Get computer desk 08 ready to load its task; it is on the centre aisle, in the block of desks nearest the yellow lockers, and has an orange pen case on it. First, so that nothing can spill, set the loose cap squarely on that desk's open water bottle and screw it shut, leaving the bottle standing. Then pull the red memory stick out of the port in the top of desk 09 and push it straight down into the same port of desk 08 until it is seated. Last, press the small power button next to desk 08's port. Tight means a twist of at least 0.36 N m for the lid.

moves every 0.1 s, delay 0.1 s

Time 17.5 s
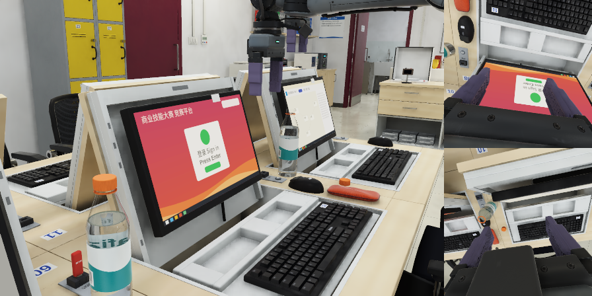C514 R564502606500600500554500584094e640455558 L525525488500600500446500416094e600470439

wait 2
L501501503500499500500
L503502506500498501500
L506503510499497501500
L509505514499496502500
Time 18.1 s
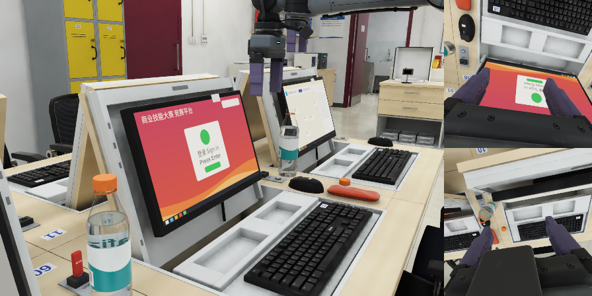C514 R564502606500600500554500584094e640455558 L525526490499600500448499415094e600470439

L511506518500494503500
L515508521500493503500
L518509523500492502500
L521510525500492503500
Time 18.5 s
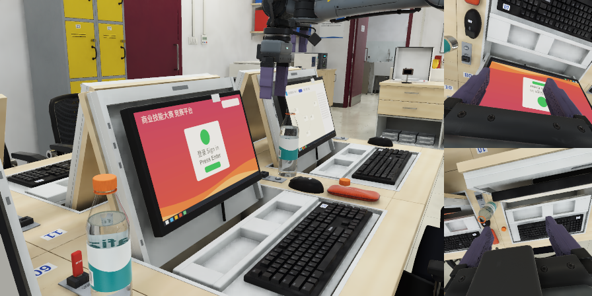C514 R564502606500600500554500584094e640455558 L531529499495600499456497410094e601470438

L526513527501491503500e501500497
L531515527502490503500e501501496
L535516525502489502500e502501497
L541518525502489502500e503501499
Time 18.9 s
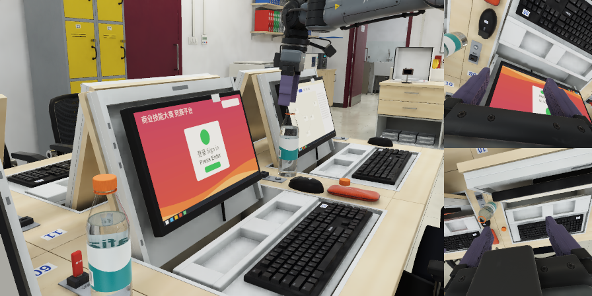C514 R564502605500600500554500584094e640455558 L543535510491600499470496405094e601470438

L544519523503488502500e503501498
L548521519504488501500e503501497
L550522515504488500500e503501497
L552523511503488499500e504501498
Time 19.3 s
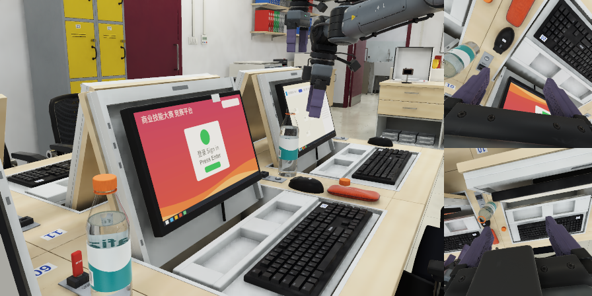C514 R564502606500600500554500584094e640455558 L563543520488599501488499401094e601470437

L554523507503488498500e504501498
L555523502503488497500e503501497
L554523496502488497500e503501496
L552522492501488497500e503501496
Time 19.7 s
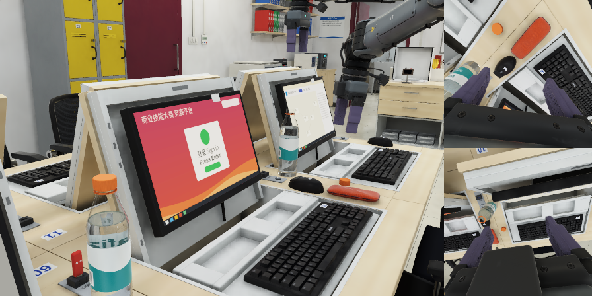C514 R564502606500600500554500584094e640455558 L587554522490600503506503400094e603471436

L549521489501489496500e503501496
L545519487501490496500e503501496
L541516485500491496500e503501496
L537515484499492496500e503501497
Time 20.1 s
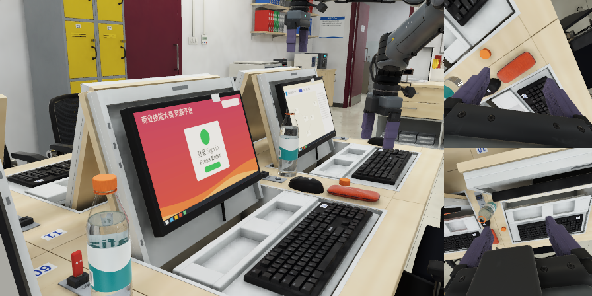C514 R564502606500600500554500584094e640455558 L608562517495600503523504403094e604471434

L532513484499493497500e502501497
L526510486499494498500e501500497
L520508488499495498500e501500498
L515506491499496498500e501500499
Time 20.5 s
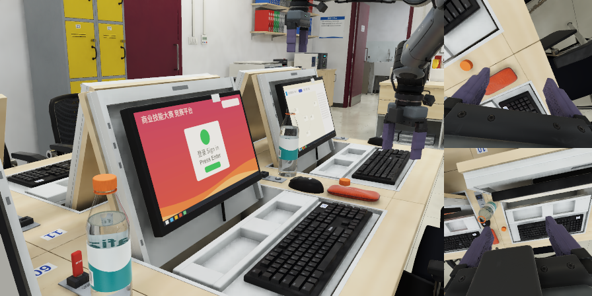C514 R564502606500600500554500584094e640455558 L621568510498600501533501406094e604471433

L509504494e501500499
L504502497500499499500e501500499
hold
hold
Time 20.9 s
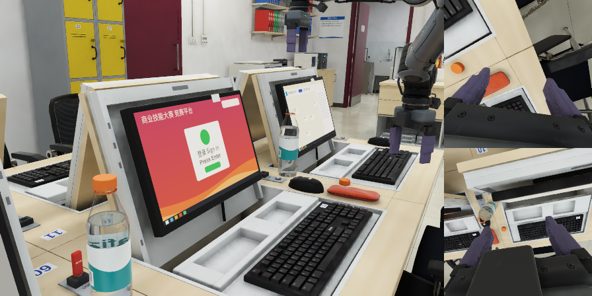C514 R564502606500600500554500584094e640455558 L625569508500600500536500407094e605471432

hold
B504501496
B515502486
B529504473
B542506461
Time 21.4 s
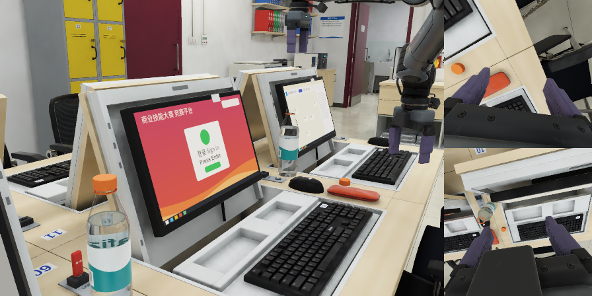C514 R564502608500600500555500583094e639455559 L624569509500600500534500406094e602471434

B551507452
B557508447
B559508445
B557507447
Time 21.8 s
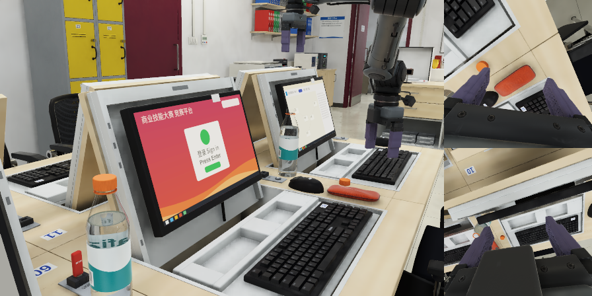C514 R564502629500600500566500575094e632455571 L609569524500600500521500402094e577471452

B551506452
B541506461
B528504473
B514502486
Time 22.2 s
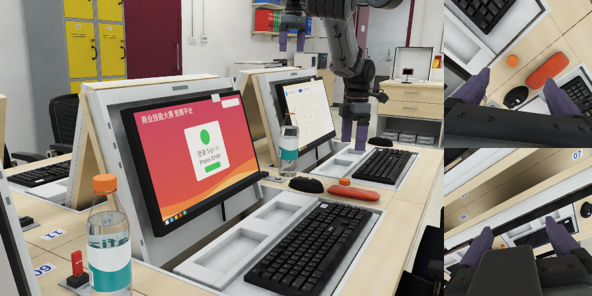C514 R567501653500600500576500564094e626455584 L596569542500600500506500400094e555471474

hold
hold
hold
hold
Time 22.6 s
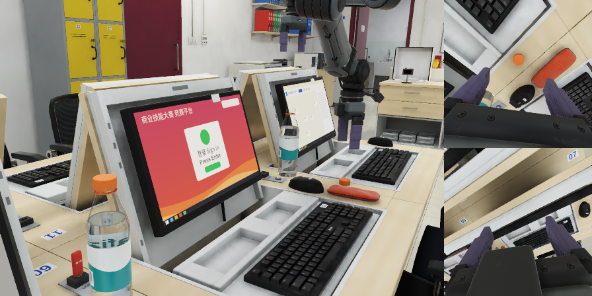C514 R569502655500600500578500563094e626455586 L595569544500600500504500400094e552471478

hold
hold
hold
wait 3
Re497497502
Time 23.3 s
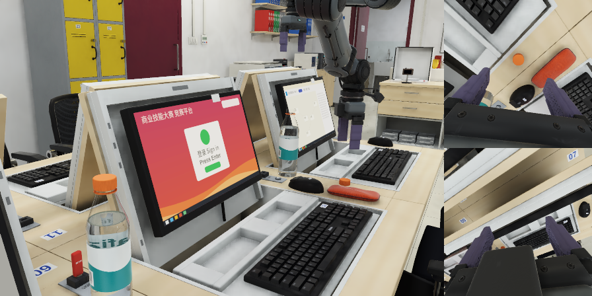C514 R569502656500600500578500563094e626455586 L595569544500600500504500400094e552471478

hold
Re495496504
hold
Re496494506
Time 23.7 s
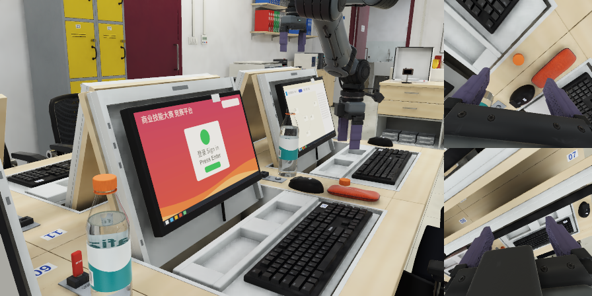C514 R569502656500600500578500563094e624454587 L595569544500600500504500400094e552471478

Re495492508 L500500500500500500462
R503502494501498502500 L500502501
R509507484503496505500 L500505500
R515512471504493508500 L501509498
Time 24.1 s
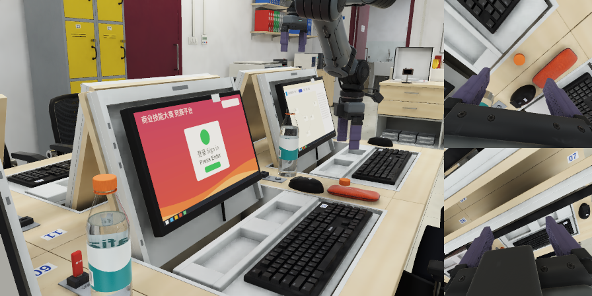C514 R569502654498600502577500564094e624453588 L595570544500600500504500400094e552471478

R520515463506490510500 L500512499
R523516459508489512500 L500514500
R524516457508488512500 L501514499
R524516457508488512500e535517448 L501514500
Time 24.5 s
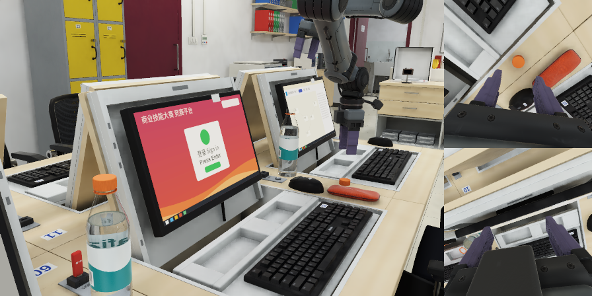C514 R578509637481598511566505575094e632466566 L595575544500600500504500400056e553471481

R523516458508488513500 L499514500
R525516459508489513500 L500514500
R524516457508489512500e580502464 L501514500
R523516455507488513500e578492462 L500513500
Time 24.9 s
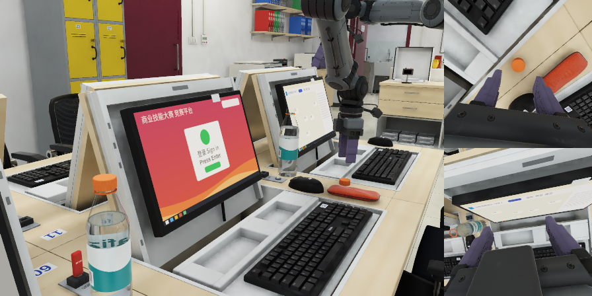C514 R589515619461590517551505586094e654472545 L595582544500600500504500400056e556471484

R522515455507487513500e565483456 L500513500
R521514458508489513500e550479455 L500513499
R520512463508490512500e538479460 L500512500
R518510468506492510500 L499510500
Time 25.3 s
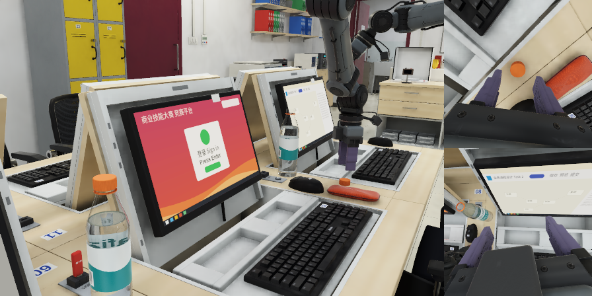C514 R599522600442579518534503594094e683466527 L595588543500600500504500400056e559470488

R514508474505493508500 L500508501
R509506483503496505500 L500505501
L500502501
hold
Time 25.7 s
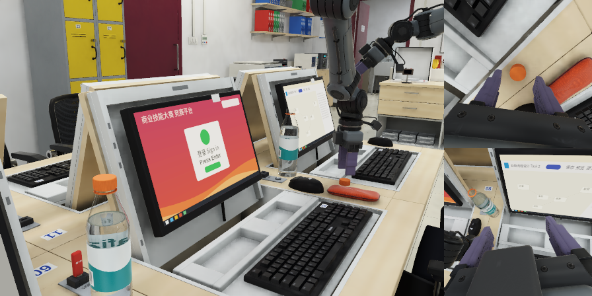C514 R604524590433572518526500597094e692459516 L595591544500600500504500400056e562470491

R500500500 L499500500
hold
hold
hold
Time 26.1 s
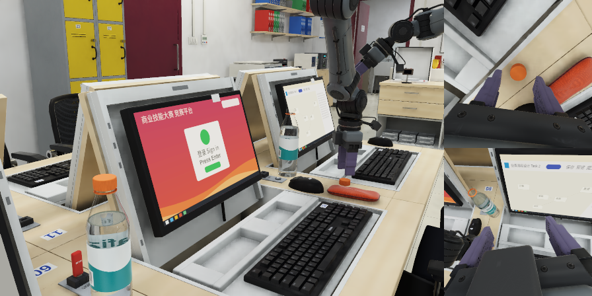C514 R604524590433572518526500597094e692459516 L595591544500600500504500400056e562470491

L500500499
hold
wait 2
R500501500 L501501500
R500506500e500506500 L500506500e501505503
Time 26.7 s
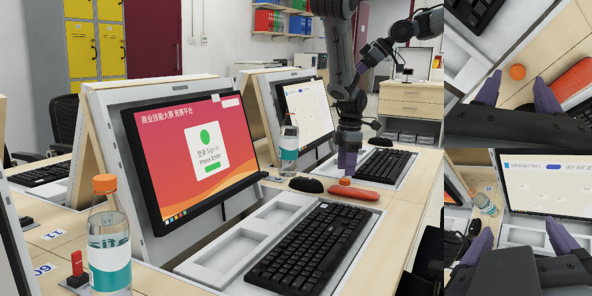C514 R604524590433572518526500597094e692459516 L595591543500600500504500400056e562470491

R500514500e500514500 L500514500e500513502
R500519500e500520500 L500519500e500519501
R500519500e500521500 L501519500e499521500
R500514500e500516500 L500514501e499517499
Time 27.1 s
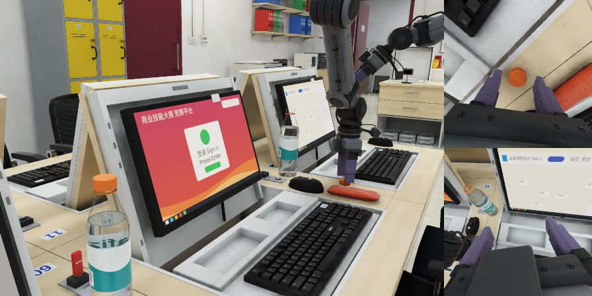C514 R604531590433572518526500597094e692464516 L595597543500600500504500400056e563474492

R500506500e500508500 L499507500e499508499
hold
L500500500
hold
hold
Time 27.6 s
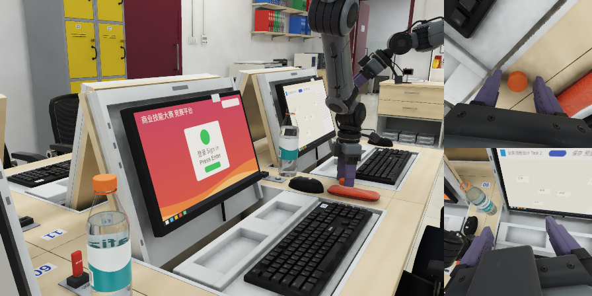C514 R604534590433572518526500597094e692468516 L595600543500600500504500400056e562479492

L500500500500500500460
L500500500500500500460
L500500500500500500460
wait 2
L500500500500500500460
L500500500500500500465
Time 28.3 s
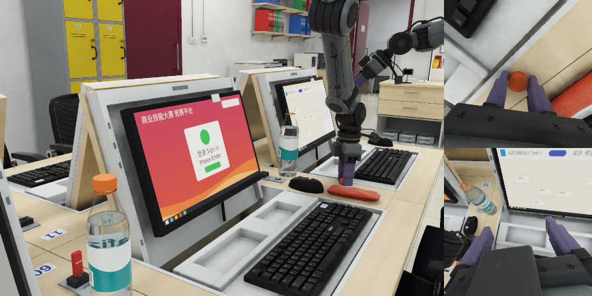C514 R604534590433572518526500597094e692468516 L595600543500600500504500400032e562479492

hold
L500498500
L499489500
L497477501
L496464502
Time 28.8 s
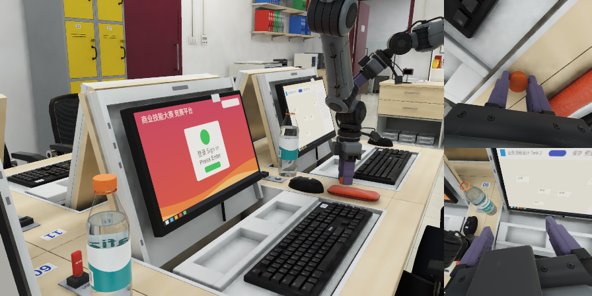C514 R604534590433572518526500597094e692468516 L595598544500600500504500400031e560479490

R498502499501499500500 L494455503
R494508495501499502500 L491452504e482501478
R487516490501498504500 L488453506e488500482
R480524486501497507500 L484454509e496501483
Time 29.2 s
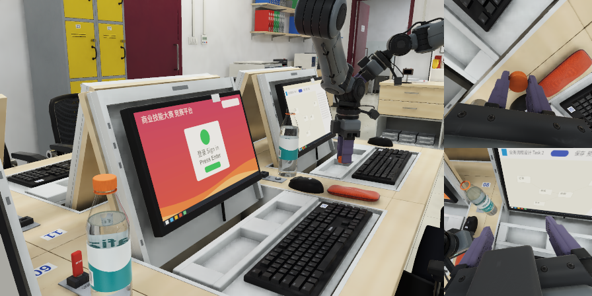C514 R603535589432571517525500597094e691468515 L592580545500600501504501400031e551480478

R476530482501497509500 L482456510e503502485
R475532479502497509500 L479457512
R474532478502496509500 L477458512
R475532480502496509500 L475462513
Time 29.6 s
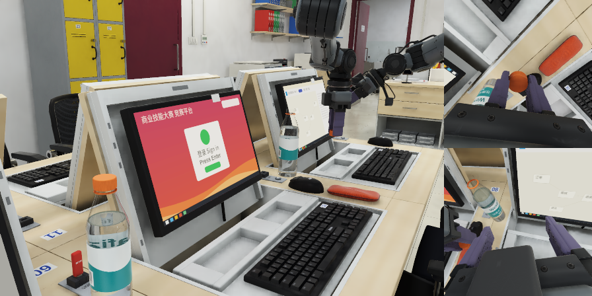C514 R593547582423562515520501598094e685471515 L585560549501600501504501400031e551481471

R475532480502496509500 L471466516
R475532479501496509500 L466474517
R475532480501496509500 L464481519
R477529481501497508500 L464487519
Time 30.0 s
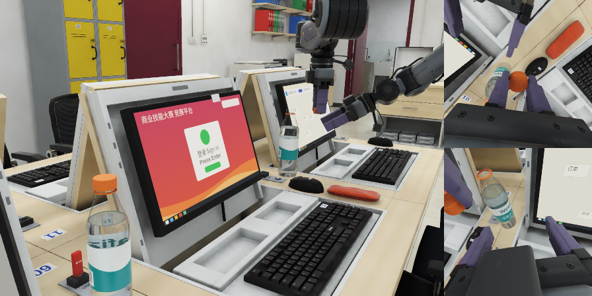C514 R582562572414550512514501599094e677476522 L572545555501600500504500400031e561482470

R479526483501497507500 L465491519
R483522485501497506500 L470495515
R488517490501498504500 L477496512
R494510494 L488498507
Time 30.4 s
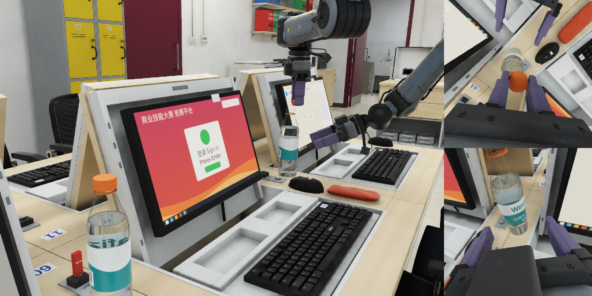C514 R572573565408539509509500600094e666480535 L557541563500600500504500400031e563481478

R499504497500499500500
hold
hold
R491500501
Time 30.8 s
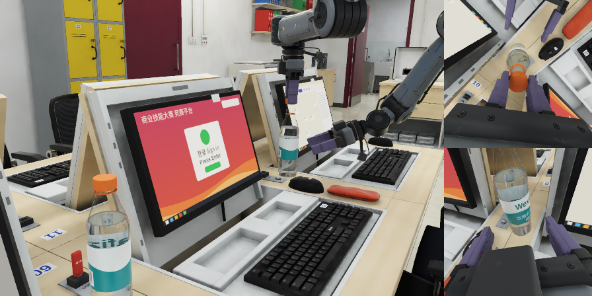C514 R571576563408537508508499600094e663481539 L554540565500600500504500400031e563481480

R481500501 L500502499500499500500
R471499502 L500504500
R468500503 L500505500
R469500502499500500500 L500505501
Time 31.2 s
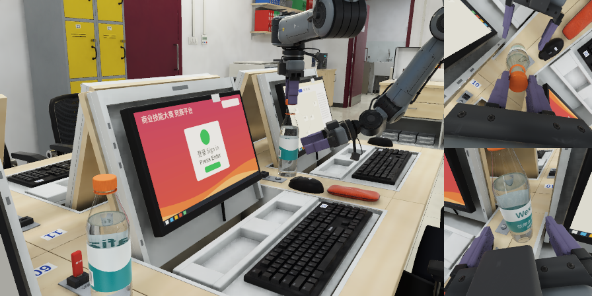C514 R564576564408537508508499600094e657481541 L554541565500600500505500400031e562481480

R473500502 L500504500
R480500502
R486500501 L500501500
R492500500
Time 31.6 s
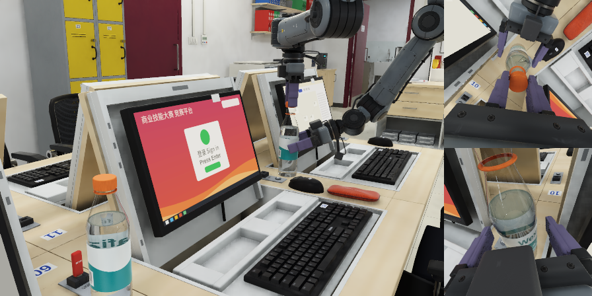C514 R552576565407537507508500600094e647481545 L554543565500600500505500400031e560481480

hold
hold
R501500500500500500460
R500500500500500500460
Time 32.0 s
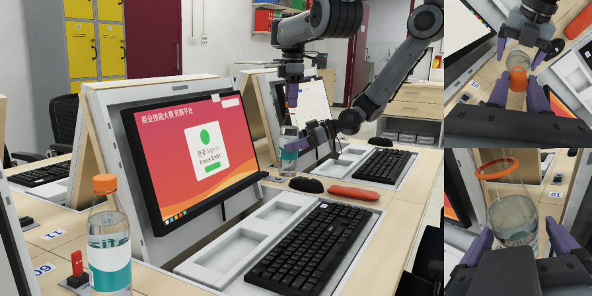C514 R550576565408537507508500600094e645481546 L554543565500600500505500400031e560481480

R500500500500500500460
hold
hold
R500500500500500500460
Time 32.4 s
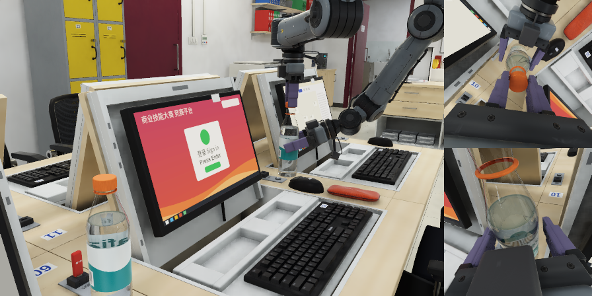C514 R550575565408537507508500600077e645481546 L554543565500600500505500400031e560481480

R500500500500500500460
R500500500500500500490
R500500500500500500490
R500500500500500500490
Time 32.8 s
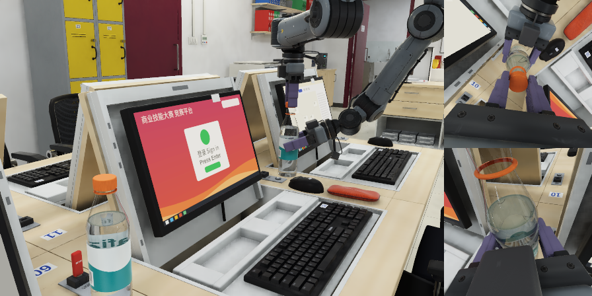C514 R550575565408537507508500600063e645481546 L554543565500600500505500400031e560481480

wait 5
L500501500
L500502500
L500504500
L500505500
L500504500
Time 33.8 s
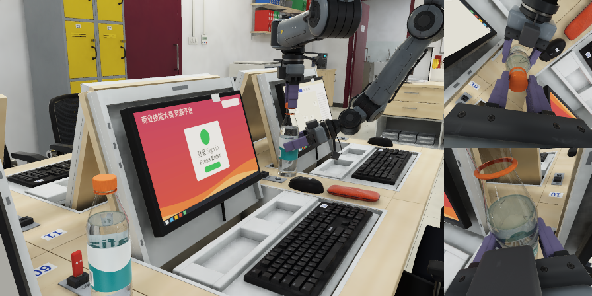C514 R550575565408537507508500600063e645481546 L554544565500600500505500400031e559481480

L500504500
L500505500
hold
hold
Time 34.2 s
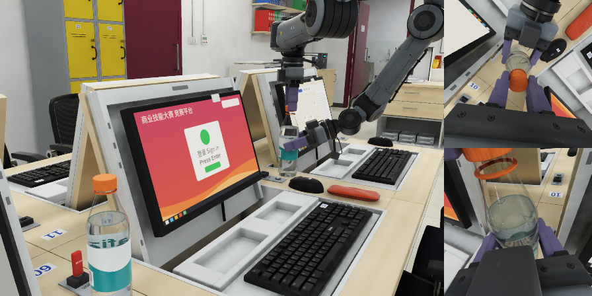C514 R550575565408537507508500600063e645481546 L554546565500600500505500400031e558481480

hold
L500501500500510501500
L500502500500528501500
L500502500500541500500
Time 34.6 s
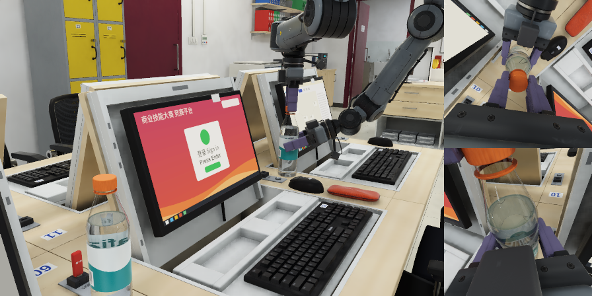C514 R550575565408537507508500600063e645481546 L554546565500600500493500400031e557481480

L500502500500545500500
L500502500500545500500
L500502500500545500500
L501502500500546501500
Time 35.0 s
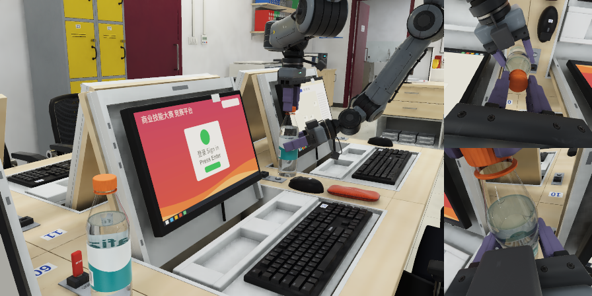C514 R550575565408537507508501600063e645480546 L554547565500600500432500426031e553480484

L501502500500545500500
L500501500500545500500
L500501500501545500500
L500501500501545500500
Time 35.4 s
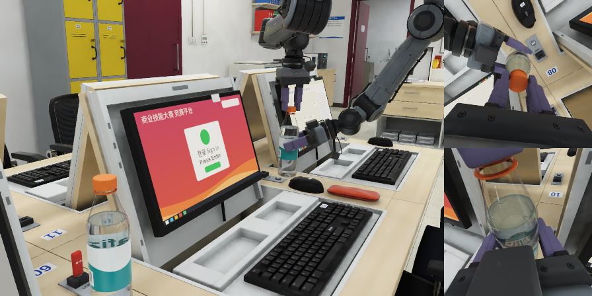C514 R550575565408537507508501600063e645481546 L554547565500600500401500486031e546478489

L501501500501546500500
L501501500501546500500
L501501500501545500500
L501500501501545500500
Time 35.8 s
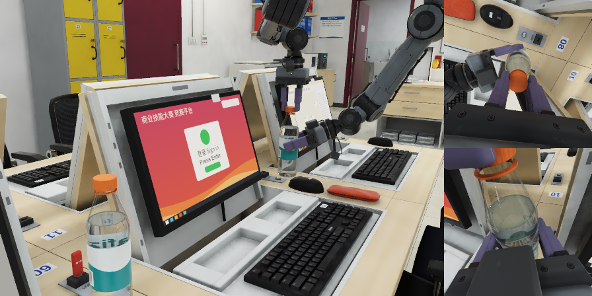C514 R550575565408537507508500600063e645481546 L554547565500600500414500552031e535474492

L501501501501545500500
L501501501500545500500
L501501500501545499500
L501501500501545499500
